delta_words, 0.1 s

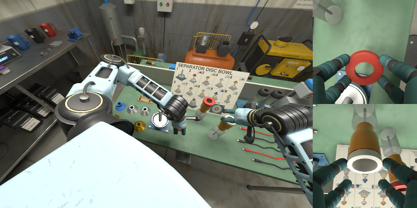R 349 426 242, 9 85 52, -99 0 17, 50, tips 19 -33 132, 19 34 132, -19 29 131, -19 -29 131. L 128 512 238, 28 95 13, -14 17 -97, 40, tips 19 28 130, 19 -29 131, -19 -29 131, -19 28 131. Base. Camera 638, 0 80 60, 100 0 0

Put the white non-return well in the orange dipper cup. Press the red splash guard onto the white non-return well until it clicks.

R right 0 open 18t500490500i500508499m500512500r500488500 L right 0 close 15t500489497i500518495m500518495r500482495
